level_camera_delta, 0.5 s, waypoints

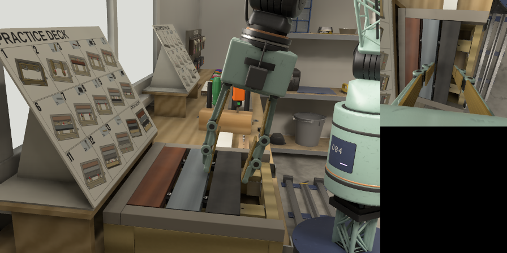R 84 273 676, -21 98 3, 97 21 -14, 64. Base. Camera 388, 1 28 96, 100 -3 0

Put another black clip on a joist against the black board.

R527474563498517497499 B500500500
